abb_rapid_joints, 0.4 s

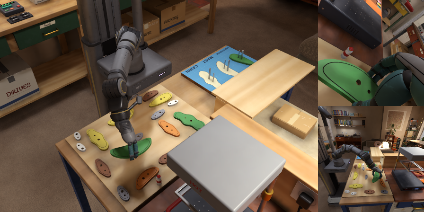R joints 28 52 -28 46 41 53 -33, 570 -373 109, 0 0 -100, 93 -38 0, 46, tips 13 9 105, 18 68 105, 3 68 105. Torso joints 481. Base. Camera 1123 -714 916, -55 47 -69, 66 75 -2
MoveAbsJ [28.3,52.2,-27.9,45.9,40.6,53.1,-32.9], vmax, fine, tool0;
g_MoveTo 46.5;
Set_thumb [12.8,9.0,104.5];
Set_index [17.5,68.1,105.3];
Set_middle [3.0,68.0,105.5];
Set_torso [480.8];
Set_base [0.0,0.0,0.0];

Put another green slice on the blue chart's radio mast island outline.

MoveAbsJ [28.1,51.8,-28.0,46.4,40.5,52.9,-33.0], vmax, fine, tool0;
g_MoveTo 31.7;
Set_thumb [12.7,27.9,101.6];
Set_index [17.2,56.6,104.1];
Set_middle [3.3,60.3,104.3];
Set_base [-1.3,3.6,0.0];
